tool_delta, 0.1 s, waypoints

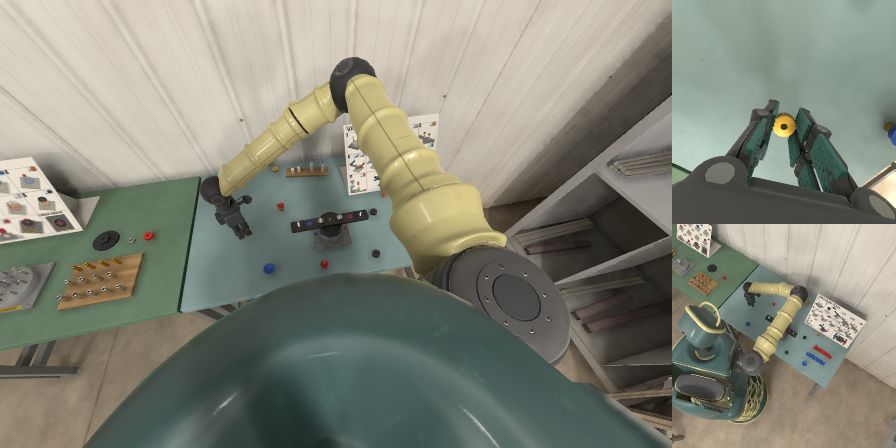R -360 739 457, 0 100 1, 52 1 -85, 24. Base. Head -33 57. Camera 802, 0 84 55, 100 0 0

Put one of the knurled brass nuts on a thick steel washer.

R560530453499500451476 B500500500 E500500
